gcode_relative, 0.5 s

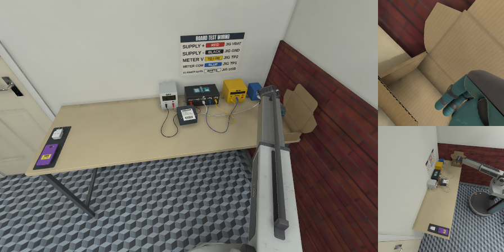R 831 -338 112, 0 1 -100, 27 -96 -1, 36, tips 15 22 122, 21 73 123, 4 73 123, -12 74 120, -28 75 108. Base. Head 0 46. Camera 35 170 849, 69 0 -72, 0 -100 0

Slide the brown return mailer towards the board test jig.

G91 G1 X0.9 Y0.0 Z-14.5 A0.0 B0.0 C0.0 S27.1
M100 (thumb) 0.7 7.6 -2.4
M100 (index) 0.1 -5.0 -0.6
M100 (middle) 0.0 -2.9 -0.6
M100 (ring) 0.0 -2.6 0.0
M100 (little) -0.1 -2.9 0.2
